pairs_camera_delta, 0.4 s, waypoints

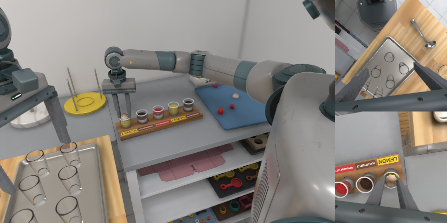R -190 13 981, 4 83 56, -100 5 -1, 33. L -258 97 450, 4 83 56, -37 53 -76, 128. Base. Camera 637, -4 -83 -56

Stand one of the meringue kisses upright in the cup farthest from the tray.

R: position x=+0 y=+0 z=+0 rotation rx=+0.1 ry=+0.5 rz=+0.1 grip=+13 | L: position x=+0 y=+0 z=+0 rotation rx=+0.1 ry=+0.0 rz=+0.0 | base forward=+0 left=+0 turn_left=+0.0
